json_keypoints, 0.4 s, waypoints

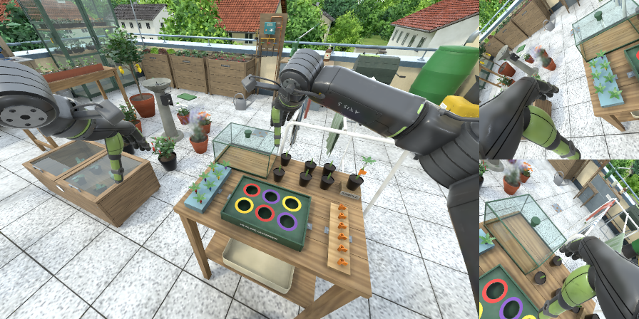R 587 -61 282, 0 0 -100, 100 0 0, 96, tips 15 -12 123, 21 106 124, 4 106 125, -13 107 122, -28 104 102. L 409 299 289, 0 0 -100, -100 0 0, 96, tips 15 12 123, 21 -106 124, 4 -106 125, -13 -107 122, -28 -104 102. Base. Head 5 40. Camera 109 12 565, 76 6 -64, 9 -100 0
{"right": {"points": [587.8, -60.9, 402.3, 529.5, -61.2, 282.4, 645.5, -61.1, 282.1], "thumb": [14.9, -12.0, 123.1], "index": [21.1, 105.7, 124.2], "middle": [3.9, 106.3, 125.3], "ring": [-12.6, 106.7, 121.6], "little": [-28.2, 104.4, 102.2]}, "left": {"points": [409.2, 299.1, 408.6, 350.8, 298.7, 288.7, 466.8, 298.8, 288.4], "thumb": [15.0, 12.0, 123.1], "index": [21.1, -105.7, 124.2], "middle": [4.0, -106.2, 125.3], "ring": [-12.6, -106.9, 121.5], "little": [-28.2, -104.4, 102.2]}, "base": [0.0, 0.0, 0.000], "head": [0.086, 0.696]}

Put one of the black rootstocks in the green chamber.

{"right": {"points": [586.8, -60.9, 402.8, 528.5, -61.1, 282.9, 644.5, -61.0, 282.6]}, "left": {"points": [408.1, 299.0, 409.0, 349.9, 298.6, 289.1, 465.9, 298.8, 289.0]}, "base": [11.6, 24.7, -0.037]}
